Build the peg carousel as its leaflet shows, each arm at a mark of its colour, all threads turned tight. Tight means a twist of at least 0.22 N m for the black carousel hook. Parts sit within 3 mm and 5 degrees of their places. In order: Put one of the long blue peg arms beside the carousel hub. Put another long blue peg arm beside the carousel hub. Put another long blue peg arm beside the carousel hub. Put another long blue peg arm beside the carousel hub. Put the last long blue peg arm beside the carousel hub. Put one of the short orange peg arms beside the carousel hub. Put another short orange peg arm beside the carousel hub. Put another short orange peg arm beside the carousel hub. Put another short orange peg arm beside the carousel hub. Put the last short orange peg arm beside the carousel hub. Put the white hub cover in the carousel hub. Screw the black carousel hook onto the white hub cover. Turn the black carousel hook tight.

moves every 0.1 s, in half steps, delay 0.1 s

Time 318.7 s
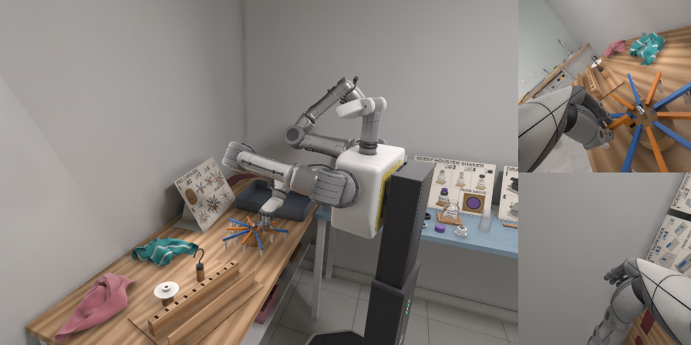C521 R606562699444492582573542554104t509490633i525612635m507613635r489613631e547606638 L508698580496600495564506576004t517461634i526441636m507441635r489453560e479603552

L498516496t500486495
L502516498t500486495
L502514498t500486495
L502510498t500486495
Lt500486495
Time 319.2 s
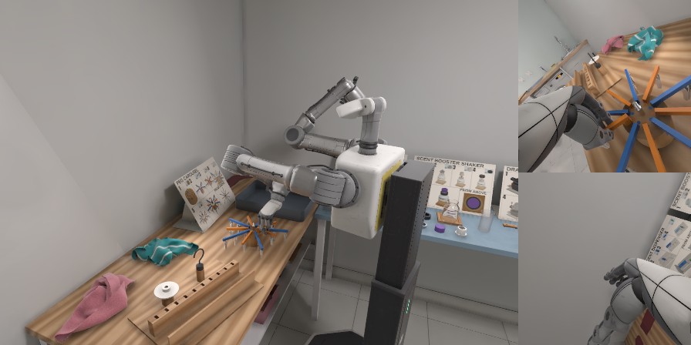C521 R606562699444492582573542554104t509490633i525612635m507613635r489613631e547606638 L507702580499600496565504576004t517461634i526441636m507441635r489453560e479606552

Lt500486495
Lt500486495
Lt500486495
L500500498t500486495
L500506498498500500500t500486495
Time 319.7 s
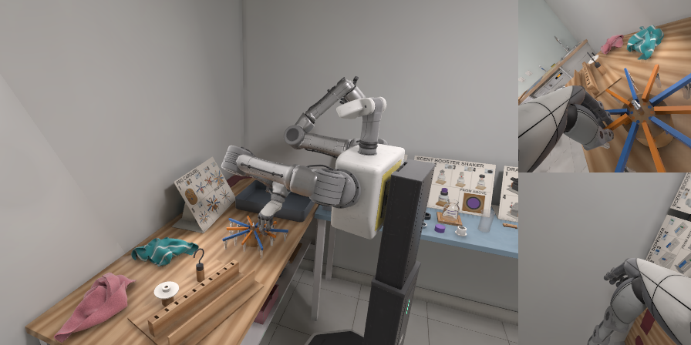C521 R606561699444492582573542554104t509490633i525612635m507613635r489613631e547606638 L507703580499600496565504576004t517461634i526441636m507441635r489453560e479606552

L500510498496498500500t500486495
L500512498t500486495
L502508498498500500500t500493498i499504499m500503499
Lt500500501i500500501m500501500
Lt500501500i500499500m500499500
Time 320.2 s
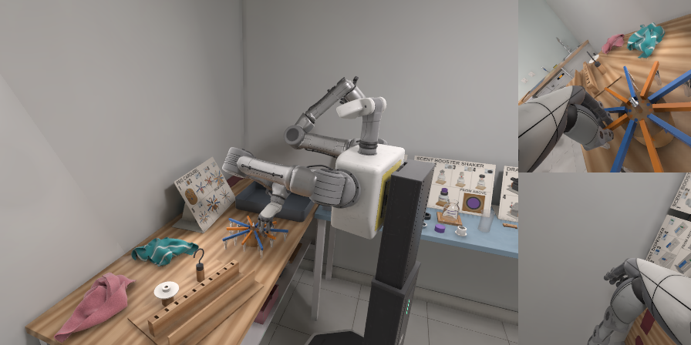C521 R606562699444492582573542554104t509490633i525612635m507613635r489613631e547606638 L507705580499600493564506577004t517461634i526441636m507440636r489453560e479608553

hold
L500500498t500500499i500499499m500499499
Lt500501500i500498500m500498500
Lt499504500i500495500m500496500
Li500496500m500496500
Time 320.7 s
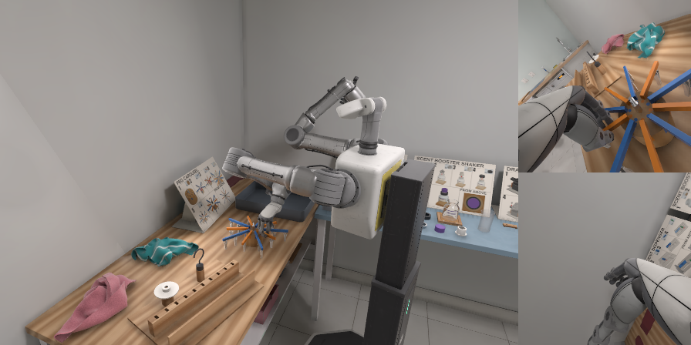C521 R606562699444492582573542554104t509490633i525612635m507613635r489613631e547606638 L507705580499600493564506577009t516463634i526439636m507438635r489453560e480609553

Lt500502500i500496500m500496500r500502504
Lt500499500r500503507
L502498498t500499500i499499500r500502508
Lr500501506
L502498500r500500504
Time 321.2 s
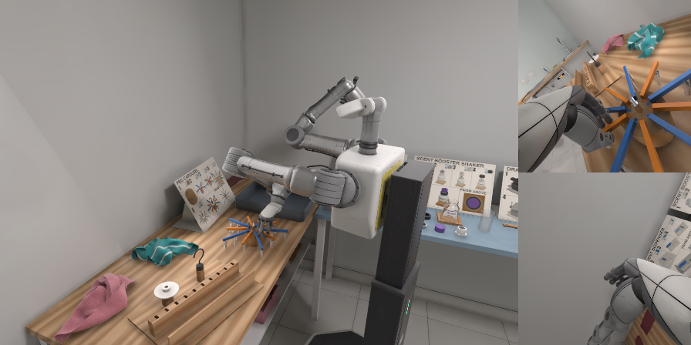C521 R606562699444492582573542554104t509490633i525612635m507613635r489613631e547606638 L507705580499600493564506577015t516465634i526434636m507434636r489456568e480609553

hold
L500488498r500500502
L500472498
L502450498
L502428496
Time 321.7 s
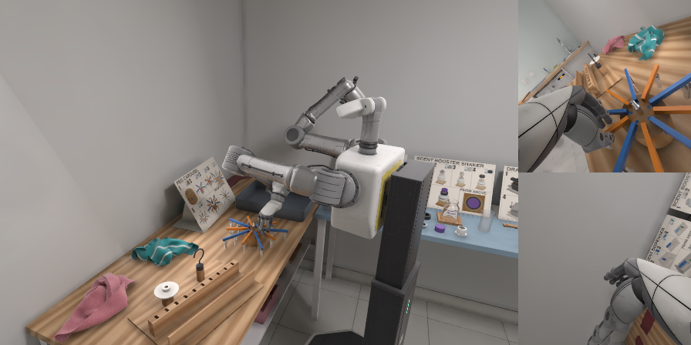C521 R606562699444492582573542554104t509490633i525612635m507613635r489613631e547606638 L507701580499600493564506577015t516465634i525434636m507434636r489456571e479607553

L500424496
L502440498
L500464498
L500484498
hold
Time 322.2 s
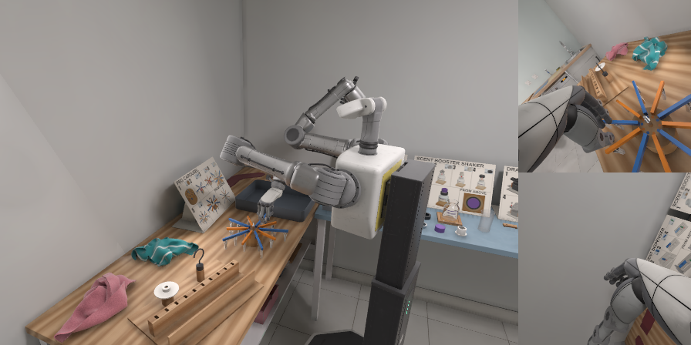C521 R606561699444492582573542554104t509490633i525612635m507613635r489613631e547606638 L507686580499600493564506577015t516465634i525434636m507434636r489456571e478596550

hold
hold
Lt500501500i500497500m500501499
Lt498510502i499486503m499508494
Lt495526502i498470502m499520474
Lt494538500i496462500m500519457
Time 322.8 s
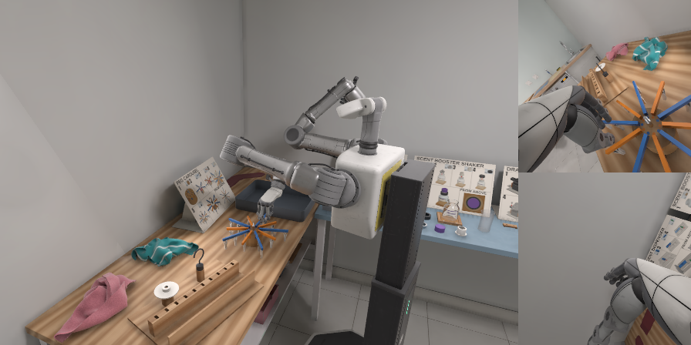C521 R606561699444492582573542554104t509490633i525612635m507613635r489613631e547606638 L507686580499600493564506577018t516467635i525430637m507436634r489456571e478595550

Lt495533497i492468496m501510456
Lt497522496i494482496m501501474
Li495494498m500500490
Li498498499m500499495
hold
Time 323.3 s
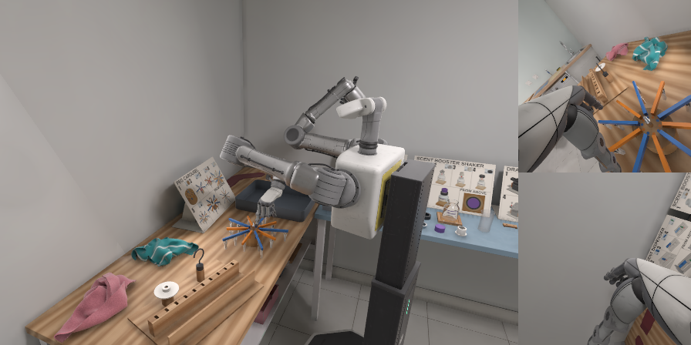C521 R606561699444492582573542554104t509490633i525612635m507613635r489613631e547606638 L507686580499600493564506577072t509509633i517388635m506454583r489456571e478595550

L500490496t500497501i499503501e504484502
L500474494t501493501i500506501e508462501
L487460481502496502500t502490501i500510501e501446484
L465450460506492506500t502490500i500511500
L442456436509488509500t502491500i500510500
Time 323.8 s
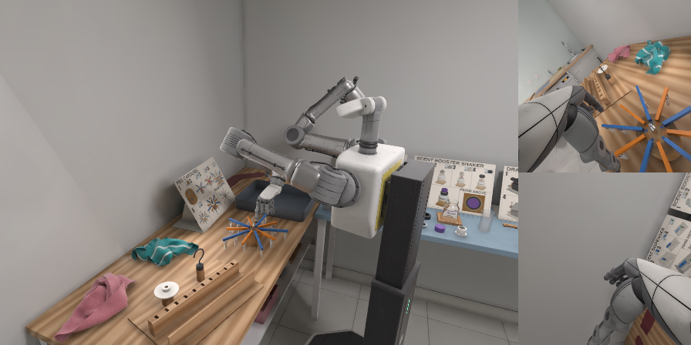C521 R606562699444492582573542554104t509490633i525612635m507613635r489613631e547606638 L505680578497600494563506578061t510502634i516397636m507453580r489456571e479588549

L420476413511484513500t502491500i500510500
L407492402511480515500t502490500i500510500
L405498400511480517500t502490500i500511500
L407500400511480519500t502490500i500511500e471482392
L407500400509480519500t502491500i500505500
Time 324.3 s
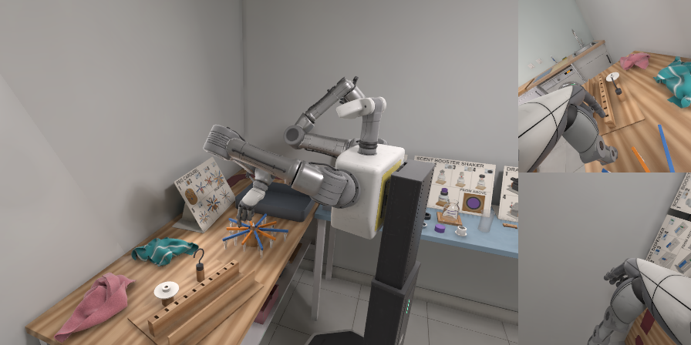C521 R606561699444492582573542554104t509490633i525612635m507613635r489613631e547606638 L482676554485599504549504587038t512487634i516413636m507453580r489456571e468579522

L407498402509480519500t500498500i500504500
L407500402510480523500t499499500i500504500r500500499
L409500400510478527500t500503500i500502500r500501500
L409500402510478531500t500499500i500501500
L409500402510480533500i500501500
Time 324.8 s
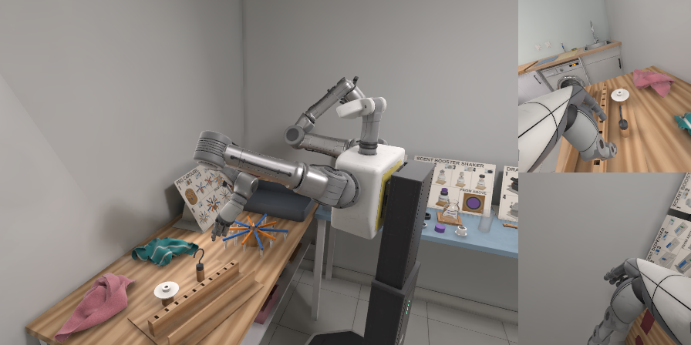C521 R606561699444492582573542554104t509490633i525612635m507613635r489613631e547606638 L455676528464593510531502595031t513483634i516419636m507453580r489457571e464576491

L410502404508480536500t500494499i500506499m500500499r500499499
L409502402506478538500t500499500i499500500m500500501r500499500
L410502404506478538500t501498500i500499500m500500501
L410510408504480538500m500500501
L414526409502480536500
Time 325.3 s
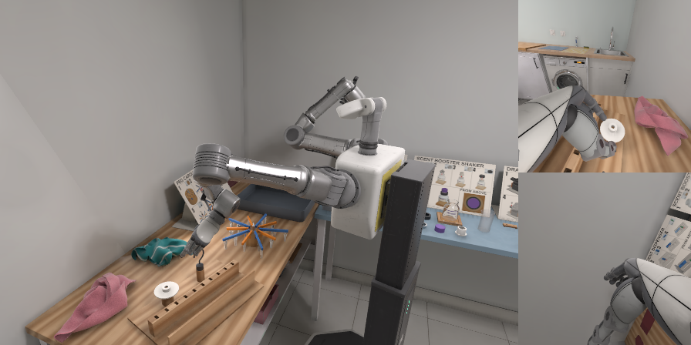C521 R606561698444492582573541554104t509490633i525612635m507613635r489613631e547606638 L429676502435576507512500599027t514480634i516420635m507453581r489456571e466580468

L433550428502484528500
L461574458501490518500
L485576483
L498558496
L504532502
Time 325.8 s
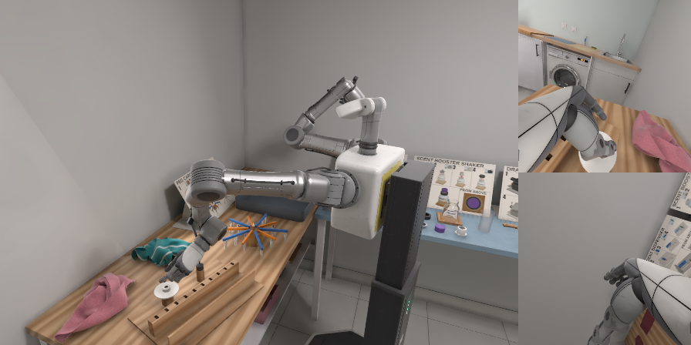C521 R605561699444492582573541554104t509490633i525612635m507613635r489613631e547606638 L416692489423563501502500600027t514479634i517420635m507453581r489456571e463592468

L504512502
hold
hold
hold
hold
hold
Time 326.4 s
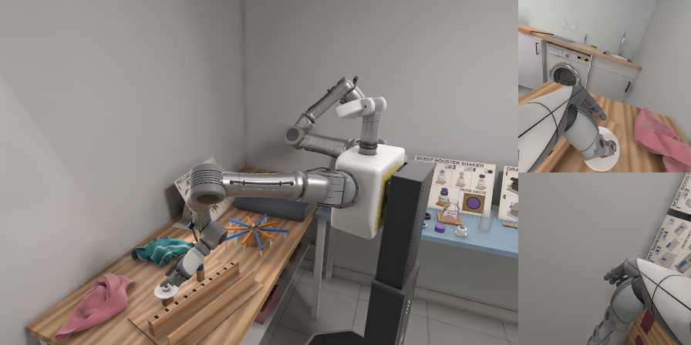C521 R606561698444492582573541554104t509490633i525612635m507613635r489613631e547606638 L416695489423563501502500600027t514479634i517420635m507453581r489456571e462595470

L504496502
L506494504
hold
hold
L502498500
L502500500
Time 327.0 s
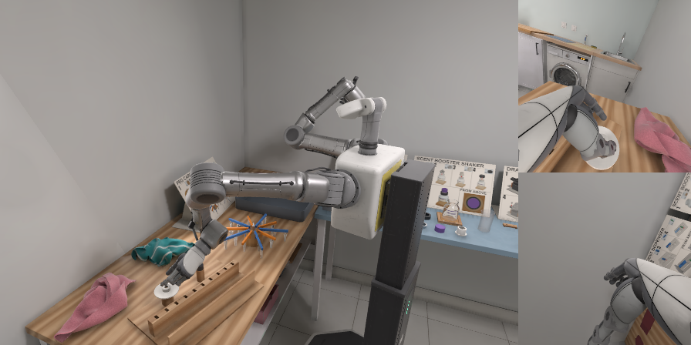C521 R606561698444492582573542554104t509490633i525612635m507613635r489613631e547606638 L416695490423563501502500600027t514479634i517420635m507453581r489456571e462595470

L502508500500500502500
L502518500
L502528500
L502534502
L502532502
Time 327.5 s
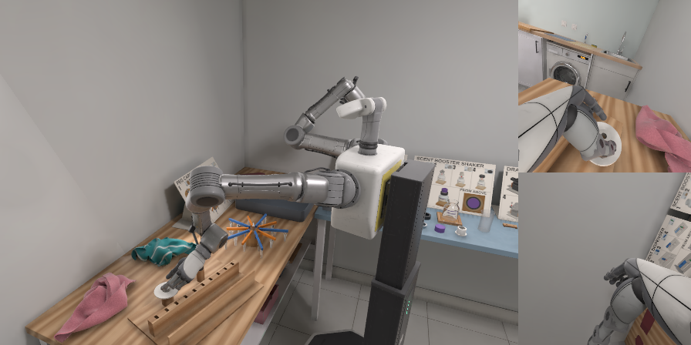C521 R606561698444492582573542554104t509490633i525612635m507613635r489613631e547606638 L416700490422563501502500600027t514479634i517420635m507453581r489456571e461599472

L502526500t500499500i500501500
L504514500t500497500i500503500m500500499
Lt500499500i500501500
Lt501497500i500503500
Lt501496500i500505500
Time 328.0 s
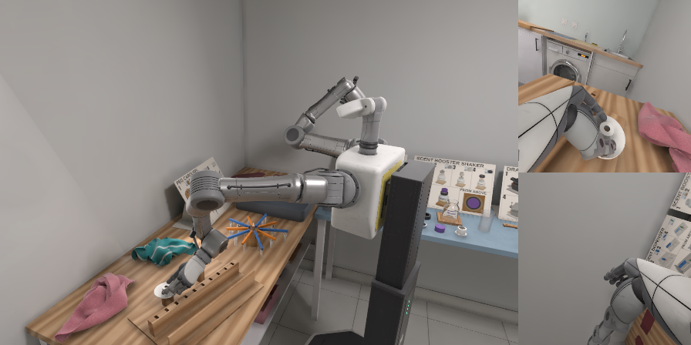C521 R606561699444492582573542554104t509490633i525612635m507613635r489613631e547606638 L416705490422563501502500600024t514478634i517421635m507453580r489456571e460603474

Lm500500501
Lt501495500i500505500
Li499505500
Lt501496500i499505500
Lt501495500i500501500
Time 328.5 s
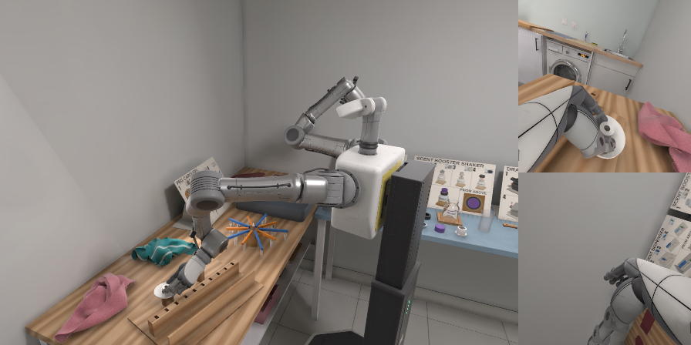C521 R606561699444492582573542554104t509490633i525612635m507613635r489613631e547606638 L416705490422563502502500600018t514474634i517427636m507453580r489456571e460603474

Li500500499
Lt501495500
Lt501495500
Lt501495500
Lt501495500i500499500
Lt500496499i500503500m500500499
Lt501492498i501508499m500500497r500500498
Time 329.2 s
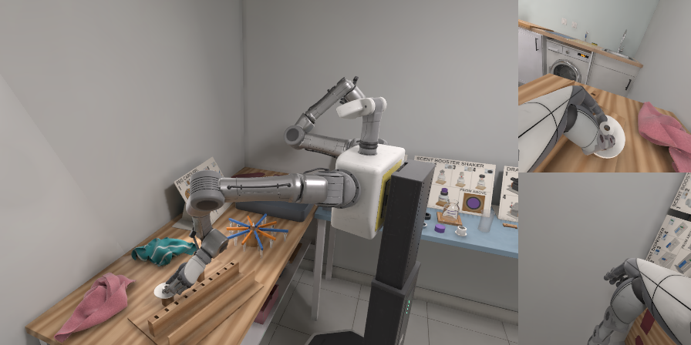C521 R606561699444492582573542554104t509490633i525612635m507613635r489613631e547606638 L416705490422563502502500600014t515469635i516426635m507453581r489456571e460603474

Lt501488496i502514497m500500496r500500497
Lt501488496r500500497
L502488498t501487496i501514496m500500497r500500497
L502472498t501487497m500500497r500500497
L502450498t501490498i501509498m500500497r500500497
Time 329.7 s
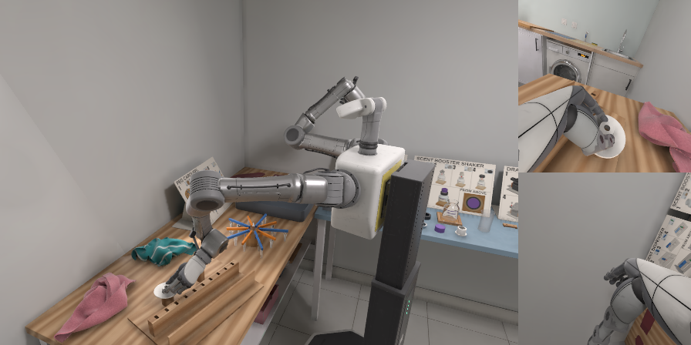C521 R606561699444492582573542554104t509490633i525612635m507613635r489613631e547606638 L416704490422563502502500600012t515468634i517428635m507453576r489456568e460602474

L504432500t500494499i500505499m500500497r500500497e509456485
L511410509t500494499i501505499m500500497r500499497
L517394521500502502500t500493498i500507498m500500497
L541410549500506502500t500491498i501509498m500499497r500499498
L565444582498510502500t500490498i501510498r500499498
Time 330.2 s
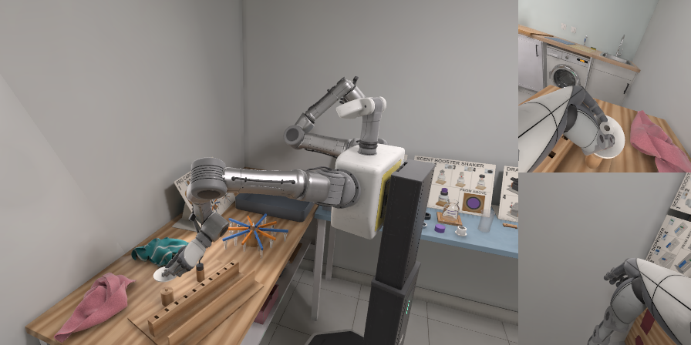C521 R606561698444492582573541554104t509490633i525612635m507613635r489613631e547606638 L417684492422563502502500600012t515469634i516427635m507453571r489455563e464589467

L579474601498512502500t501488497i502511497m500499498e481496583
L583492611500514500500t501487497i502513497r500499498e479508602
L585498611500514500500t501487496e483518613
L587500609500514500500t501487497m500500499
L587500609500516500500t501487497e499516632
